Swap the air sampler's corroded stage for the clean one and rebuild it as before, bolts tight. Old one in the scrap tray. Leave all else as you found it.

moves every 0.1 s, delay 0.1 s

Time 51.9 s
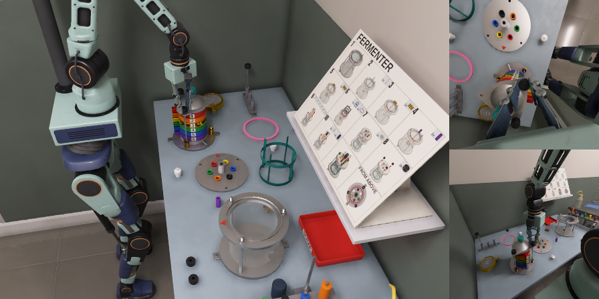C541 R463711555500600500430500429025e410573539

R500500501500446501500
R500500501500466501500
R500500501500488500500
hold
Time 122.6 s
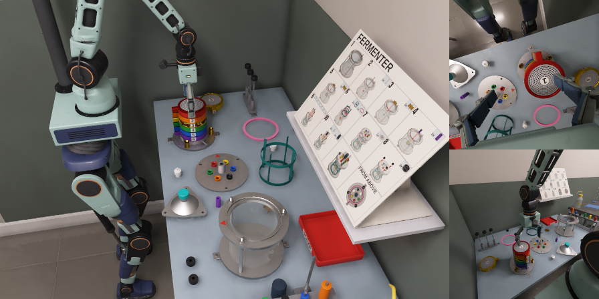C541 R468713562500600499481501598134e416575540

R502501528
R501501513
hold
R501500500
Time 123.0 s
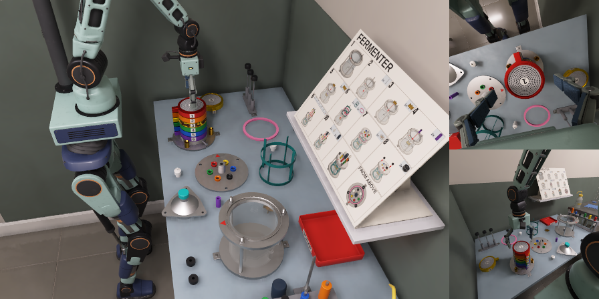C541 R468713573500600499480501598134e420576542

hold
hold
hold
R500509500500500500497
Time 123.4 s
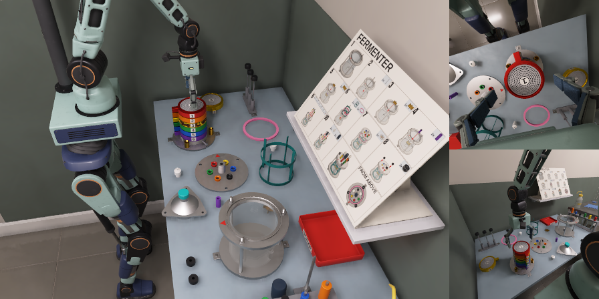C541 R469713573500600500480500598134e420576542

R500519500500500500490
R500528500
R499532500
R499528500
